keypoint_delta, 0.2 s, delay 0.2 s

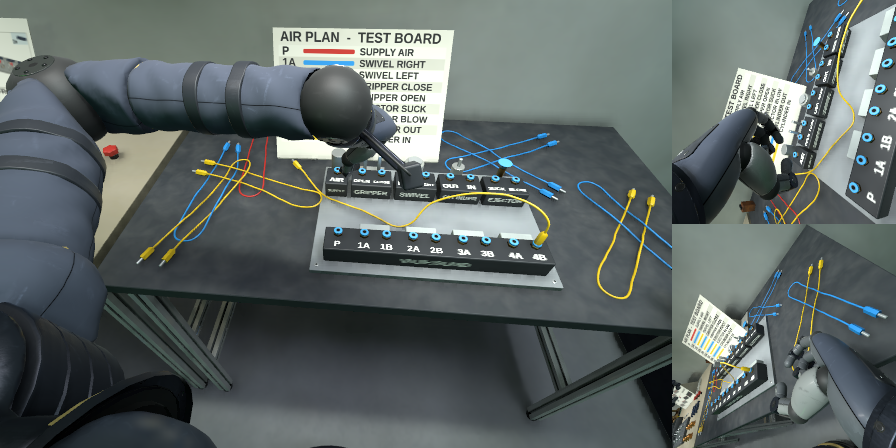R 558 424 241, -95 13 30, 33 39 86, 13, tips 17 27 107, 18 67 107, 6 43 75, -10 40 66, -21 39 59. L 40 342 435, -21 92 33, -67 11 -74, 13, tips 17 -27 107, 17 -67 108, 6 -44 74, -10 -40 66, -22 -39 59. Base. Head 26 49. Camera 527, 0 75 66, 100 0 0

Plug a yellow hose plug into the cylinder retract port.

R500500500501502504498498496t500500500m500500500r500500500l501500501 L383484549535514454510511477t499501500i500499500m500500500r500500500l501500499 B500500500
